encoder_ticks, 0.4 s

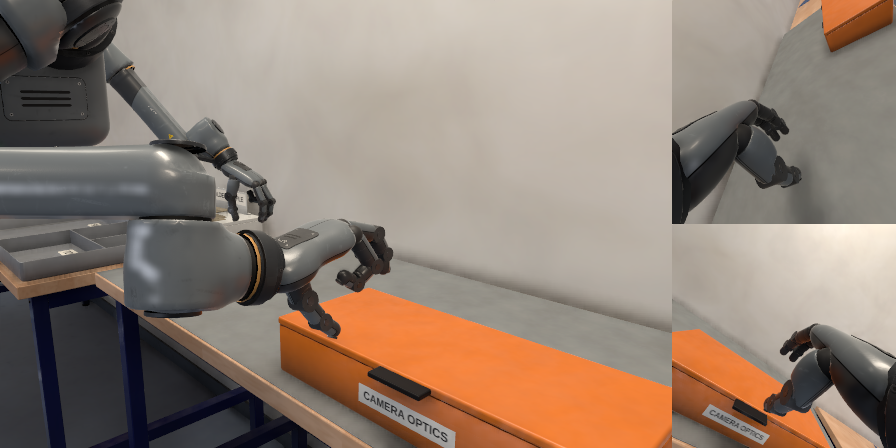R joints -59 5 47 128 121 -46 -79, 230 -494 201, 67 -2 -74, 74 -1 67, 70, tips 17 4 124, 27 90 125, 6 90 124, -13 40 66. L joints 85 68 -127 96 5 14 75, 557 188 143, 2 -3 -100, -51 86 -4, 54, tips 17 -11 123, 27 -82 125, 6 -82 125, -13 -40 67. Torso joints 821. Camera -159 -885 397, 67 71 -21, 73 -68 0
1375,2109,2585,3503,3429,1523,1146,70,17,4,124,27,90,125,6,90,124,-13,40,66,3019,2822,598,3142,2110,2211,2906,54,17,-11,123,27,-82,125,6,-82,125,-13,-40,67,821

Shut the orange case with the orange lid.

done
